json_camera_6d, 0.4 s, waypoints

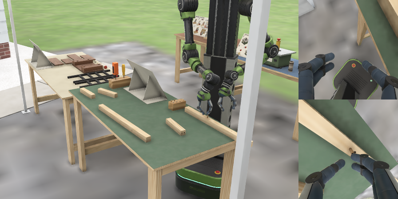R 385 89 2242, 14 97 18, 97 -9 -24, 12, tips 0 -15 146, 12 14 146, -12 14 146. L 561 62 2331, 20 98 0, -98 20 -4, 59, tips 0 38 145, 12 -38 147, -12 -38 146. Base. Camera 1815, 0 -92 -38
{"right": {"position": [0.385, 0.089, 2.242], "rotation": [0.215, -0.209, 0.954, 0.967, -0.093, -0.238], "gripper": 0.012, "thumb": [0.000, -0.015, 0.146], "index": [0.012, 0.014, 0.146], "middle": [-0.012, 0.014, 0.146]}, "left": {"position": [0.561, 0.062, 2.331], "rotation": [0.039, -0.004, -0.999, -0.979, 0.202, -0.039], "gripper": 0.059, "thumb": [0.000, 0.038, 0.145], "index": [0.012, -0.038, 0.147], "middle": [-0.012, -0.038, 0.146]}, "base": [0.000, 0.000, 0.000]}

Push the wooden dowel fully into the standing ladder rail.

{"right": {"position": [0.386, 0.105, 2.249], "rotation": [0.215, -0.208, 0.954, 0.967, -0.091, -0.238], "gripper": 0.012, "thumb": [0.000, -0.015, 0.146], "index": [0.012, 0.014, 0.146], "middle": [-0.012, 0.014, 0.146]}, "left": {"position": [0.561, 0.062, 2.331], "rotation": [0.039, -0.003, -0.999, -0.979, 0.201, -0.039], "gripper": 0.060, "thumb": [0.000, 0.039, 0.145], "index": [0.012, -0.038, 0.147], "middle": [-0.012, -0.038, 0.146]}, "base": [0.000, 0.000, 0.000]}
